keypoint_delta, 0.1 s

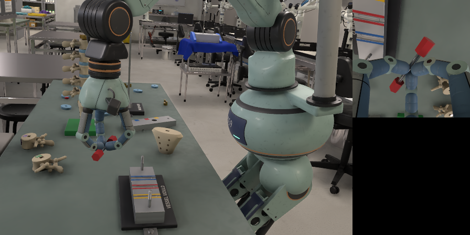R -126 283 637, 0 100 0, -99 0 15, 3, tips 0 -12 133, 7 5 133, -7 4 133. Base. Camera 378, 2 31 95, 100 -8 0

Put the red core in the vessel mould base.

R518499492494500497506500505t500503497i496497497m504498497 B500500500
